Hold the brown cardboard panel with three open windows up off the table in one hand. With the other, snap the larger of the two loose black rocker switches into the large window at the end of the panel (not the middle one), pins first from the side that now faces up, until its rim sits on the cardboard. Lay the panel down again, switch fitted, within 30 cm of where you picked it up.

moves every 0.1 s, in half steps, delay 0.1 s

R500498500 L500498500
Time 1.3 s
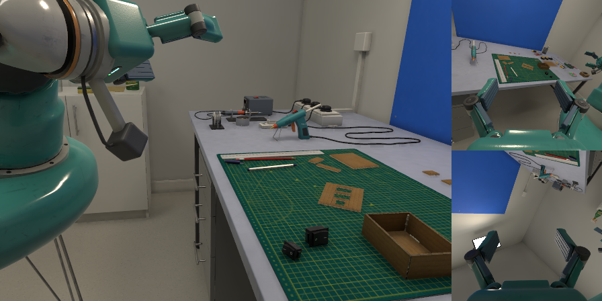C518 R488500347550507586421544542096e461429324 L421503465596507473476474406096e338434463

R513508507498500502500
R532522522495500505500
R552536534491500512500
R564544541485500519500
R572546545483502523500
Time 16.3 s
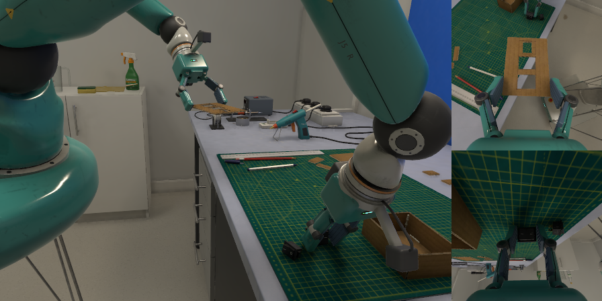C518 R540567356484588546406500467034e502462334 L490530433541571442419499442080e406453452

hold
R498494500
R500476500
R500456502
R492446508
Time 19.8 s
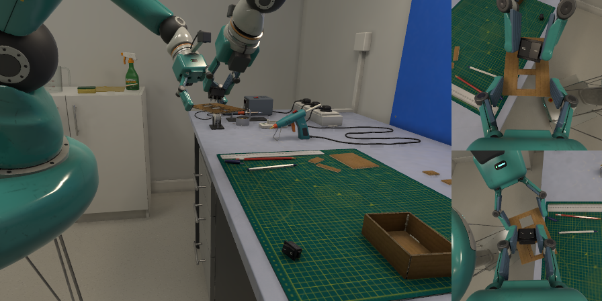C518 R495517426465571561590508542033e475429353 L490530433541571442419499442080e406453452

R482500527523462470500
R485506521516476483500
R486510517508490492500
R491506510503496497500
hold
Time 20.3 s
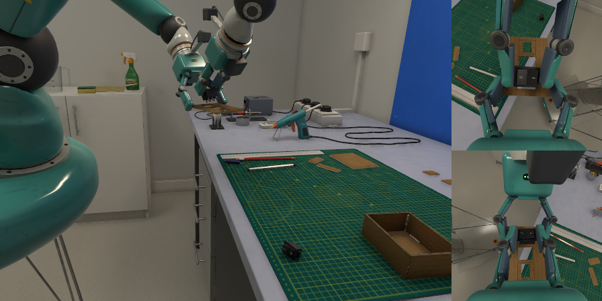C518 R491519431463569562580489559033e476430356 L490530433541571442419499442080e406453452

hold
R498508498498500502500
R498518498
R500518498
R500512498
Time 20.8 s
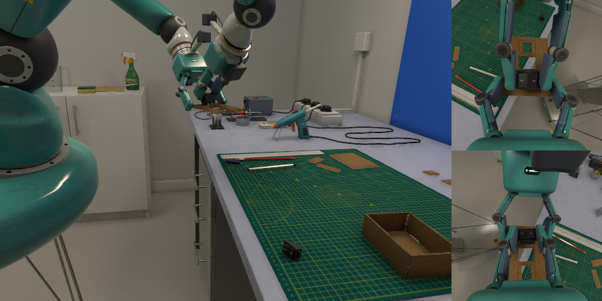C518 R491522431462569562580490560033e478431357 L490530433540571442419499442080e406453452

R495506497
R488504497
R488502499500500502500
R494502499500500508500
R500504498502500517500
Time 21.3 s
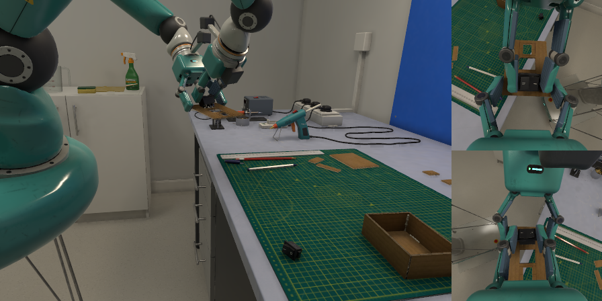C518 R490523431462569562580491559033e478431357 L490530433540571442418499442080e406453452

R507508497505500524500
R509512496502500519500
R509514496500502508500
hold
hold
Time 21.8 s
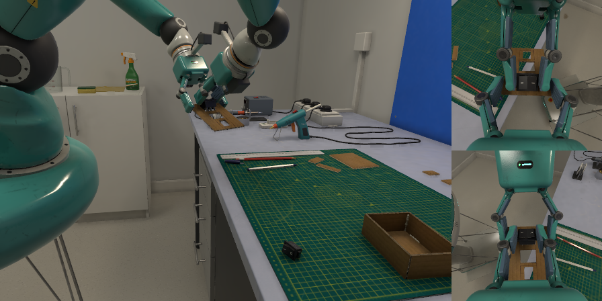C518 R491525431453561564581501559033e484436359 L490531433540571443419499442080e406453452

hold
R500494502500500500500
R497484503502500500500 L497490503497500497500
R498486502507500504500 L496492501493500494500
R498494500511500507500 L496498499490500491500
R500500498514500509504 L500502500486500491500
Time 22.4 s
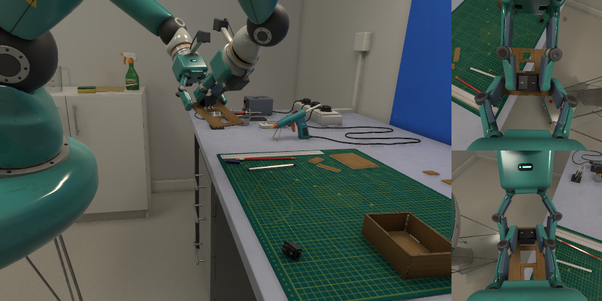C518 R491523431452559565581500559033e484435359 L490529433542569441419499442080e405453453

R503502497514500509500 L500502500486500491500
R502500498509500506500 L500498500491500494500
hold
hold
hold
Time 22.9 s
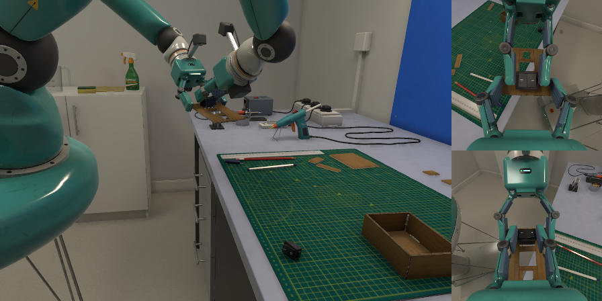C518 R491524431449549570581500559033e488439359 L490530433546560435419499442080e405455456

hold
hold
R498500498507500506500 L498498498495500495500
R501502496514500511500 L498500498488500491500
R503502497517500514500 L500500500484500490500
R503502497520500513500 L500498500484500490500
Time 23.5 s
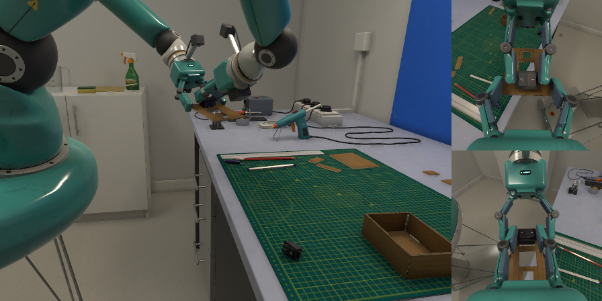C518 R491524431447544573581500559034e490441359 L490530433548556432419500442080e405456457

R501502496518500510500 L500498500488500489500
R501504496512500509500 L500498498490500491500
R501506496
R498506498 L500496500498500498500
R498504498500500500500
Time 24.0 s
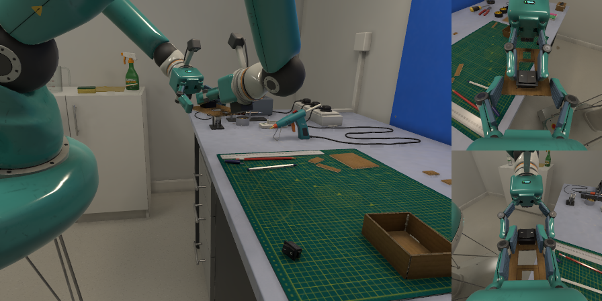C518 R492525430443528577581500559033e496448360 L490531433552545427419499442080e405460460

hold
hold
hold
hold
hold
L498492500
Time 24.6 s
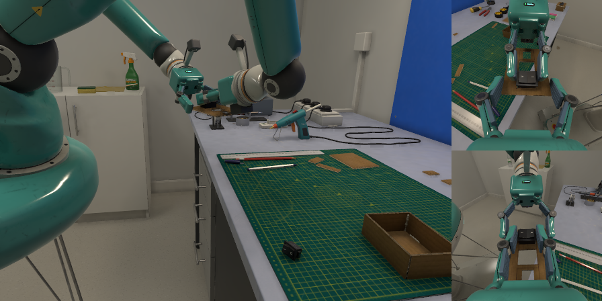C518 R492525430443528578581500559033e497448360 L490531433552545427419500442080e405460460

hold
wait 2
R498500500498500500509
R498496500498500500510
R498496500498500498506
hold
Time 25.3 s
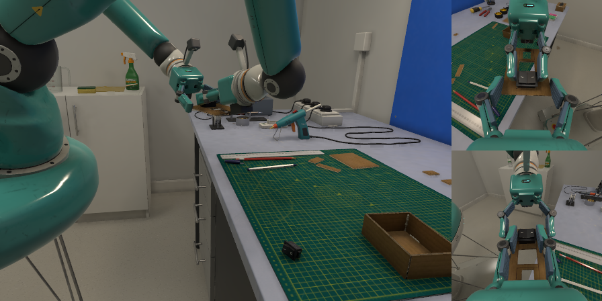C518 R492525430443528578581500559036e496448360 L490530433552545427419500442080e405460460

hold
R500496498498500500500
R500492498489500493500
R498486500479500485500
R496486501476500480500
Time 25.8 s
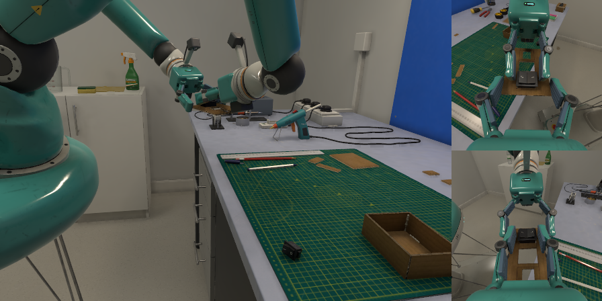C518 R492525430444532576581500559040e495446359 L490530433552544427419500442080e405460460

R496488501474500480500
R498492502473502482500
R498494502477502483500
R498494502486500489500
hold
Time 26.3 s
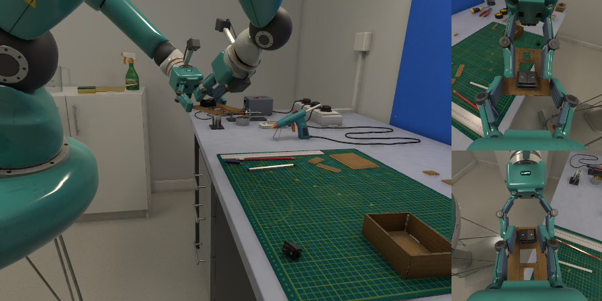C518 R491523431453559566581500558040e484435358 L490530433552544427419500442080e405460460

hold
R500498498500500500488
hold
hold
hold
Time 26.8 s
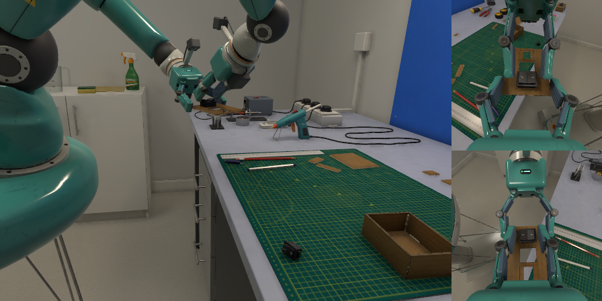C518 R491522431454561564581499559040e483434358 L490530433552544427419500442080e405460460

hold
hold
R500498500
R500506500
R498514500
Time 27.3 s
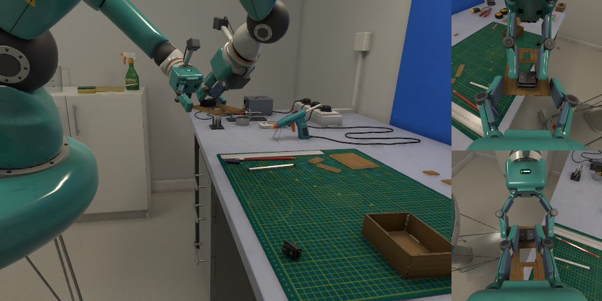C518 R492523431454561564581499559028e483434358 L490530433552545427419500442080e405460460

R498520500
R498522500
R498524500
R498522500
R498518500
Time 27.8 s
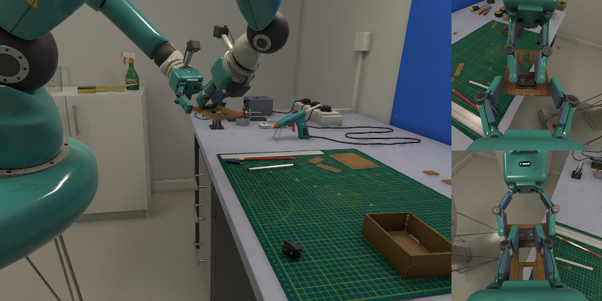C518 R492528431454561565581499558028e486437360 L490530433552545427419499442081e405460460

hold
hold
hold
R501496496498502500504 L500492498
R504490491500502500522
R509494486505502505500
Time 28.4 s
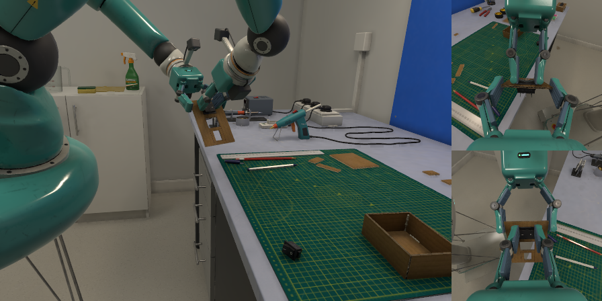C518 R492528430455561565582499558029e486437360 L490530433552545427419500442080e405460460

R513504480512500509540
R518516475516500510540
R519526471514500511540
R514536476514500511500
R507542487516502510500
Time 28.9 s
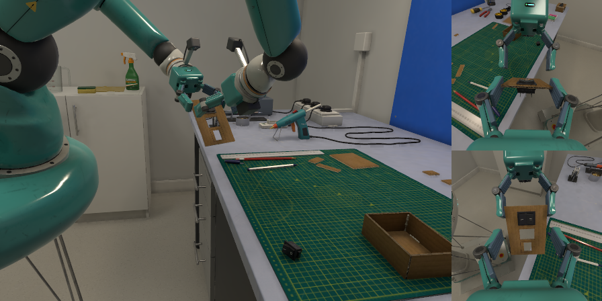C518 R497533423449547572582500557096e495446357 L490530433552544427419500442080e405460460

R500538498516502510500
R494532507514500509500
R490524510
R489514512502500502500
R494504507
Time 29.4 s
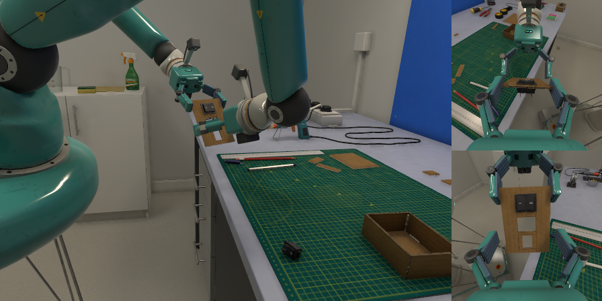C518 R496542425447536577582500557096e502456358 L490530433552544427419500442080e405460460

R498500502
hold
R498498500500500500481
hold
hold
R500496498
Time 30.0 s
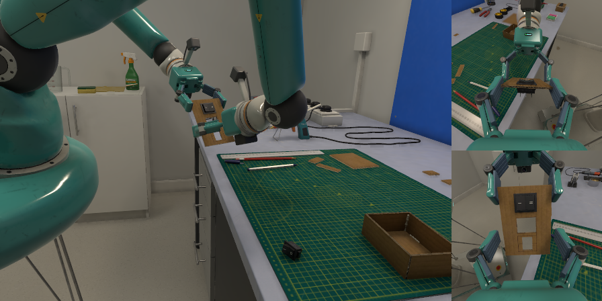C518 R495542425447536577582500557089e503456359 L490530433552544427419500442080e405460460

hold
hold
R500498500500500500496
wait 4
L498498498500502500516
hold
hold
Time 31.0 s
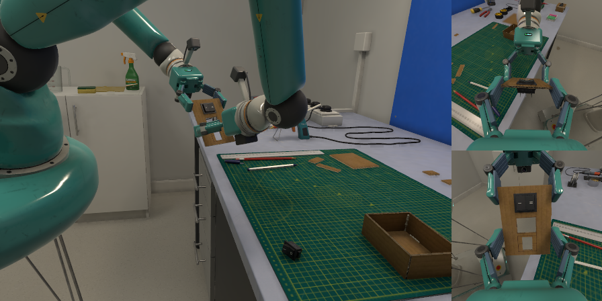C518 R495542425447536577582500557080e503456359 L490530433552544427418500442080e405460460

R498496498 L500496500
hold
hold
R510496490 L492492508
R533494473 L480482524
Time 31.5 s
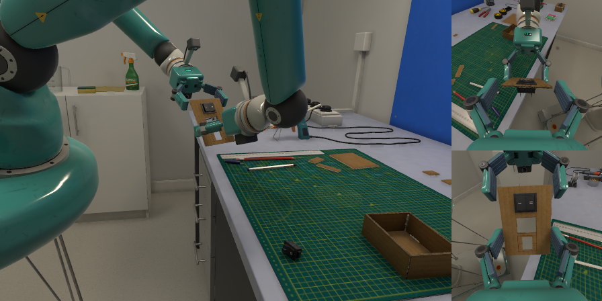C518 R496542425447536576582500557080e503456359 L490530433551544426418500443096e404460460

R558498460488508497500 L474476535
R580508455470522495500 L473474539
R592518455461532493500 L474476533
R595524460459534491500 L480480526
R596530464461534491500 L488488516
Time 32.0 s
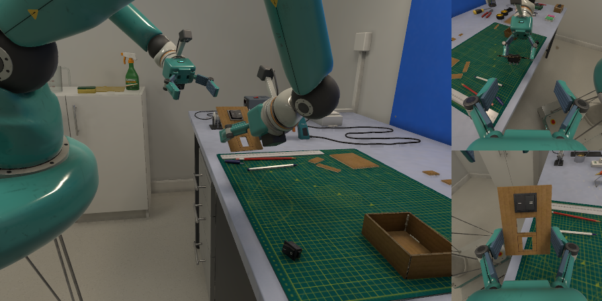C518 R516545414462555574591508541080e500453353 L483524443551544427418500442096e398456464

R597534469465536492500
R595540470467538491500
R591548471466540488500
R579552477468542487500
R561552483470542487500
